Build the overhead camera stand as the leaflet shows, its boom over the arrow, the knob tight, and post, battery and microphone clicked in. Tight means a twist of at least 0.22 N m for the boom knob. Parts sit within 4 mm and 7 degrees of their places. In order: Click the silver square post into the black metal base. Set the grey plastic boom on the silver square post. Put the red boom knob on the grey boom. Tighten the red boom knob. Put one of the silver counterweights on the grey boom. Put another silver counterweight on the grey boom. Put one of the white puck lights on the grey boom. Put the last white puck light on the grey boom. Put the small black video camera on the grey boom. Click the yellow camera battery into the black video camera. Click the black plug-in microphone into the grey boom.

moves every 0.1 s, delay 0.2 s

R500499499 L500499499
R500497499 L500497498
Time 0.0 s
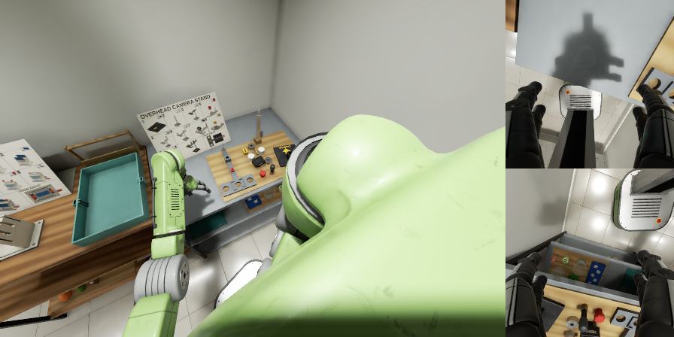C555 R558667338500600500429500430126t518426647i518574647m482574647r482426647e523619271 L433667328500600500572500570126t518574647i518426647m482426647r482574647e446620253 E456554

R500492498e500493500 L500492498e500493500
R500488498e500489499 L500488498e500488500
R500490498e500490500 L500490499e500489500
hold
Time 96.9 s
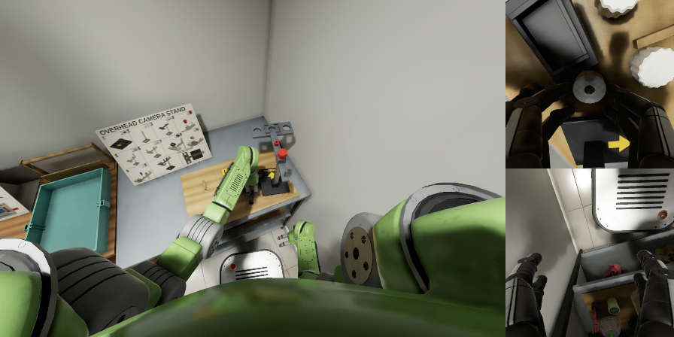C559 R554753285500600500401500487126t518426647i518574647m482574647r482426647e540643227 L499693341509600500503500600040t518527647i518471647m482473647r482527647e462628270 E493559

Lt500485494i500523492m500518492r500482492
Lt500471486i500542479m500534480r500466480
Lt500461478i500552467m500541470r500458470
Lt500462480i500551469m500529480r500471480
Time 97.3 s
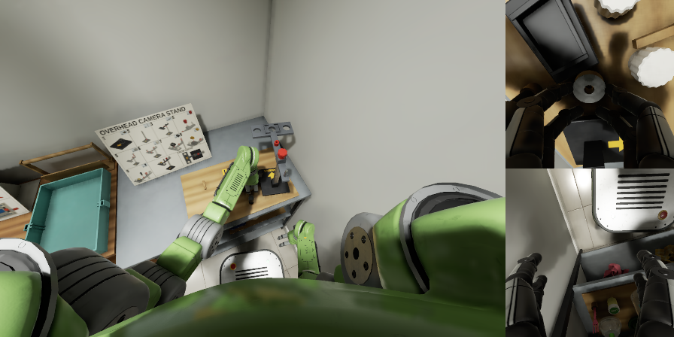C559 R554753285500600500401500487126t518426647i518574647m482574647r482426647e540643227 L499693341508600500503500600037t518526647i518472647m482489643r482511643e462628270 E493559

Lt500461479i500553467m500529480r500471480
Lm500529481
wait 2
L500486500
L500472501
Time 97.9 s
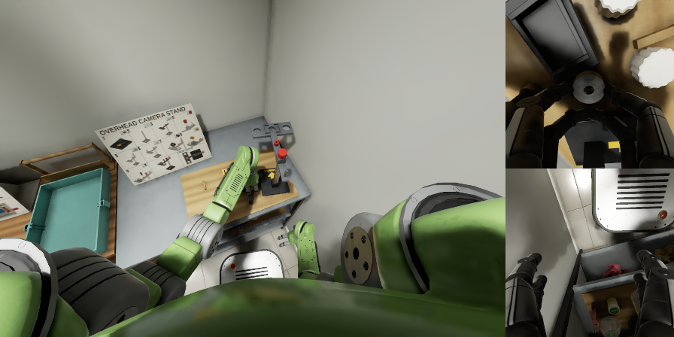C559 R554753285500600500401500487126t518426647i518574647m482574647r482426647e540643227 L499693341509600500503500600035t518524646i518473646m482495640r482505640e462628270 E493559

L501459505
L502452508
L504447511
L505447513
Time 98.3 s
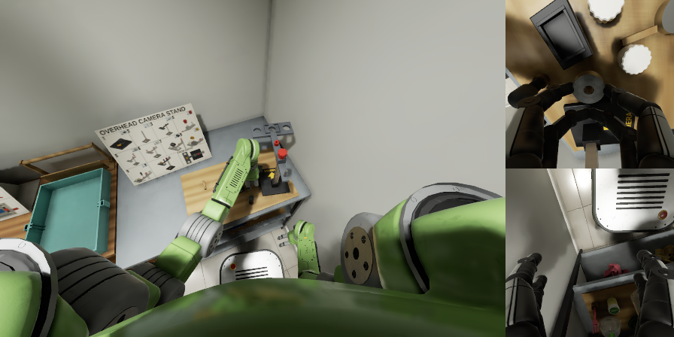C559 R554753285500600500401500487126t518426647i518574647m482574647r482426647e540643227 L499681342509600501503499600035t518524646i518473646m482495640r482505640e462625271 E493559

L507446513
Re500499500 L508447511e509467518
L509447508e509466517
Re501498502 L511447505e509465514
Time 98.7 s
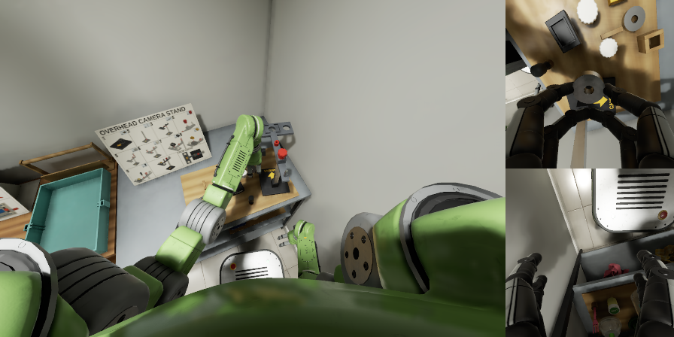C559 R554753285500600500401500487126t518426647i518574647m482574647r482426647e540643226 L502659348509600500503499600035t518524646i518473646m482495640r482505640e465615278 E493559

L513447502500504500500
L515448498500509500500
Re500501500 L517448493500517500500e510453504
L519451486500524501500
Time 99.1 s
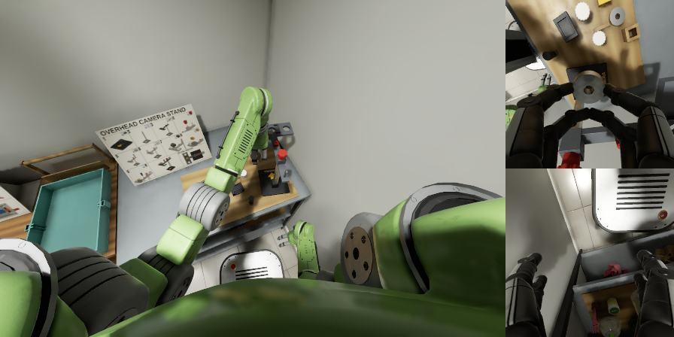C559 R554754285500600500401500487126t518426647i518574647m482574647r482426647e540643227 L507638350509600500506499600035t518524646i518473646m482495640r482505640e469602283 E493559

L522456478500528501500
L524463471500528500500e511473492
L526478465500527500500e511488488
L528492461500527500500e510497483
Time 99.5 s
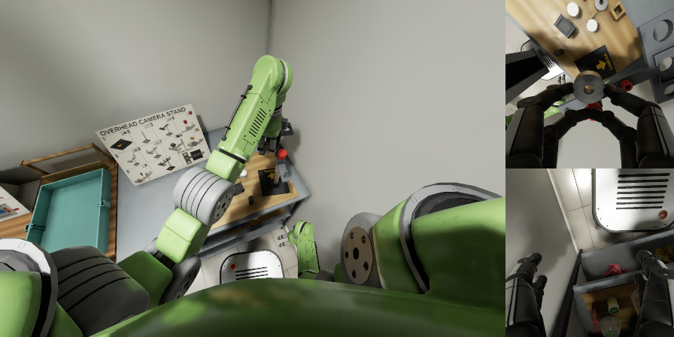C559 R554754285500600500401500487126t518426647i518574647m482574647r482426647e540643227 L516618343508600497541499591035t518524646i518473646m482495640r482505640e473583282 E493559

L526508461499526500500
L523518465499523500500
L517520475499515499500
L511515484500507499500
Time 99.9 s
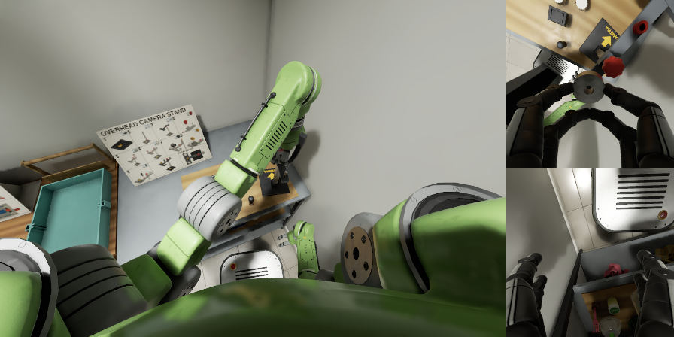C559 R554754285500600500401500487126t518426647i518574647m482574647r482426647e539643227 L527618327506600494572499569035t518524646i518473646m482495640r482505640e477582276 E493559

L505508492
hold
L499499498499500500500
hold
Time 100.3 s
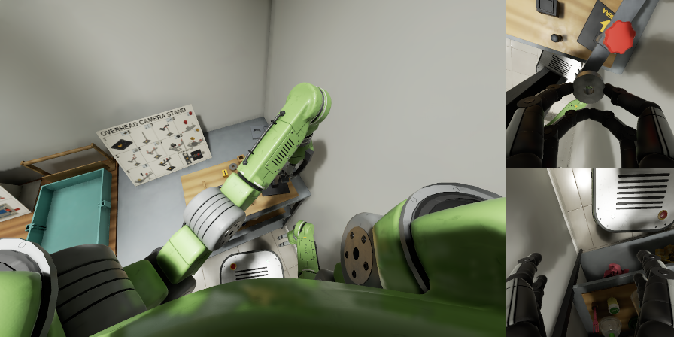C559 R554754285500600500401500487126t518426647i518574647m482574647r482426647e539643227 L532624322506600494579499561035t518524646i518473646m482495640r482505640e479587272 E493559

hold
hold
L498500499501500499500
L498501499502500499500
L498502498
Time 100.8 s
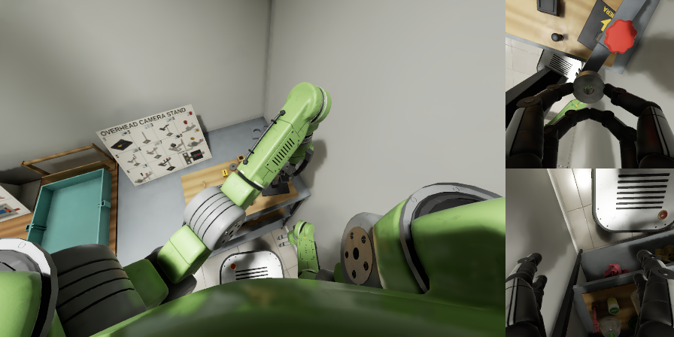C559 R554754285500600500401500487126t518426647i518574647m482574647r482426647e539643227 L532624322506600493579500561035t518524646i518473646m482495640r482505640e479587272 E493559

L498503498502500500500
L498503498
L499504498
L499504499
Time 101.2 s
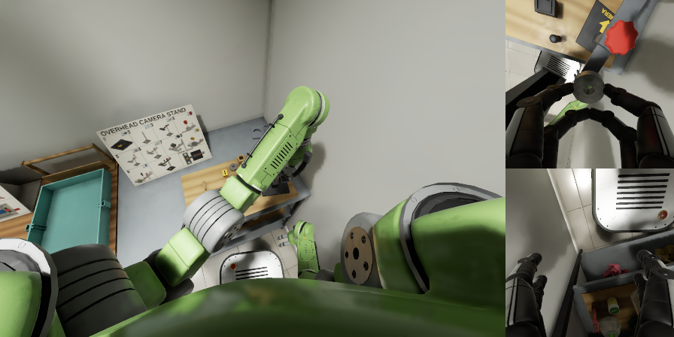C559 R554754285500600500401500487126t518426647i518574647m482574647r482426647e540643227 L531625322507600496579497561035t518524646i518473646m482495640r482505640e478589271 E493559

L499504499
L499504499
L499504499
L499504498
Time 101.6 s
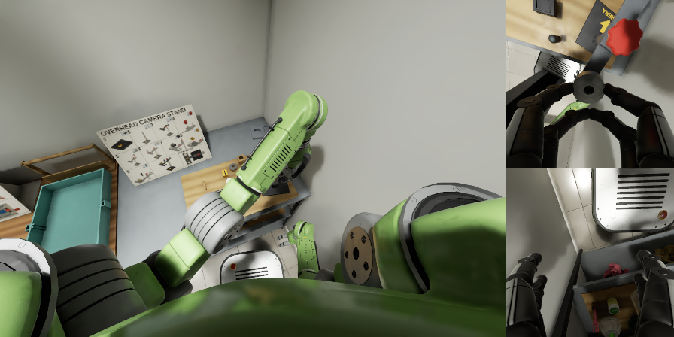C559 R554754285500600500401500487126t518426647i518574647m482574647r482426647e539643227 L531627322507600496579498561035t518524646i518473646m482495640r482505640e478591271 E493559

L499505498
L499505499
L499504499t501462480i499553467m500529479
L499503499
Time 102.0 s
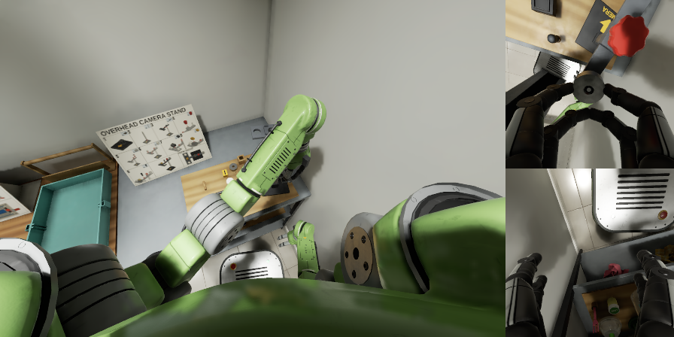C559 R554754285500600500401500487126t518426647i518574647m482574647r482426647e540643227 L531630322507600495579498561035t518524646i518473646m482495640r482505640e478593271 E493559

L499504499
L499504499
L499504499
L499504499
